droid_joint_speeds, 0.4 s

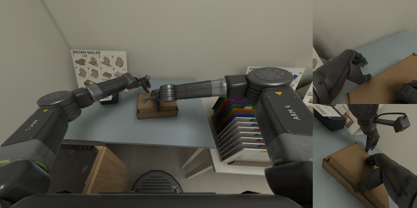R joints 91 22 -108 102 43 -57 80, 503 5 98, 8 3 -100, 94 33 9, 94, tips 16 -7 124, 21 101 125, 4 104 125, -13 101 122, -28 101 104. L joints 75 24 -89 66 57 -34 60, 661 58 77, 10 -39 -92, -99 5 -12, 34, tips 15 -21 125, 21 -70 126, 4 -70 126, -13 -70 122, -27 -73 109. Torso joints 372. Base. Head 0 49. Camera 73 0 586, 66 0 -76, 0 -100 0

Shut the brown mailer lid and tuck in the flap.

[0.08, -0.11, -0.05, -0.21, 0.53, 0.04, -0.28, 0.10, 0.000, 0.000, 0.000, 0.000, 0.000, 0.000, 0.000, -0.003, 0.000, 0.000, 0.000, 0.000, 0.000, 0.000, 0.000, 0.03, 0.00, -0.05, 0.00, 0.01, 0.02, 0.03, 0.60, -0.001, -0.003, -0.001, 0.000, 0.000, 0.000, 0.000, 0.000, 0.000, 0.000, 0.000, 0.000, 0.000, 0.000, 0.000, 0.000, 0.000, 0.000, 0.000, 0.00, 0.00]
